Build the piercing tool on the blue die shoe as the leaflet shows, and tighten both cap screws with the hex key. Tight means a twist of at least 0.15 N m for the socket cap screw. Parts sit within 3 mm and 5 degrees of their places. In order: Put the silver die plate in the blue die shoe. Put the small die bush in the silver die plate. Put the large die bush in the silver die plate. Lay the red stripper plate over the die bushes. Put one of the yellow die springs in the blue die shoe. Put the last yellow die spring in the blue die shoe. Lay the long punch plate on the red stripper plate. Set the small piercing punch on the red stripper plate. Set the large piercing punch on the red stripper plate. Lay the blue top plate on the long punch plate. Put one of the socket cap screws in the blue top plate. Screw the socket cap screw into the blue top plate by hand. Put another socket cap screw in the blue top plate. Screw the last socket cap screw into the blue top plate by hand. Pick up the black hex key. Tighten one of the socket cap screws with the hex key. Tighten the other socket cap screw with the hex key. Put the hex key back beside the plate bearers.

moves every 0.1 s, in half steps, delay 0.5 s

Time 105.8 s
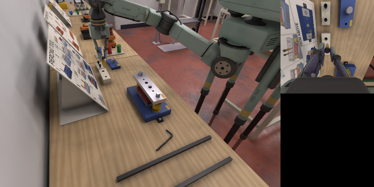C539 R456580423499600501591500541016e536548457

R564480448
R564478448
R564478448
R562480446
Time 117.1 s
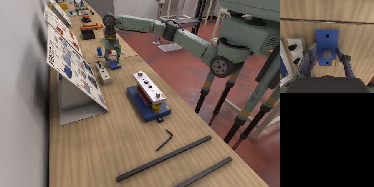C539 R459610461501600499589500545056e547564476

R546454426e514470500
R544456427e513472498
R544454427
R544454430499502498500
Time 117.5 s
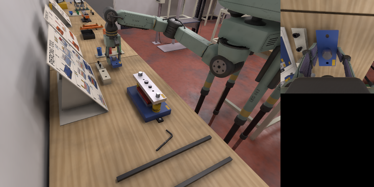C539 R464601453500600500589500545056e550557476

R544454427
R546456426
R544456427500500500500
R544456427500502500500
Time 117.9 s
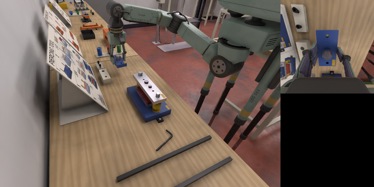C539 R473593438500600500590500544056e553551476

R545460424e487484482
R548464419e486486480
R552472414e487480478
R554480410500502500500e488474472
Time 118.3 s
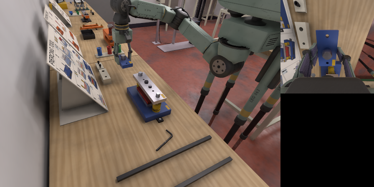C539 R482585423500600500590500544056e553546473

R556486406e485474469
R558492405e482474464
R554496410e473486465
R550500418497502500500e469498466
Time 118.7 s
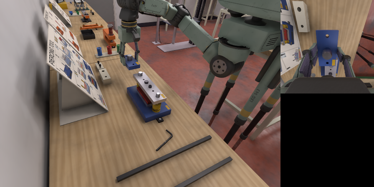C539 R491578407500600500590500543056e550542469

R537506437e466514473
R526512457e466526480
R512514479500500500500e477524492
R504510492e490512497
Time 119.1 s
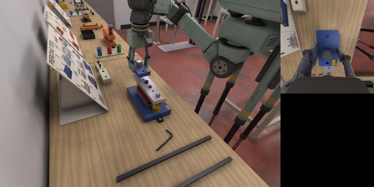C539 R503576388500600501591500542056e546537462

R502502499
hold
hold
hold
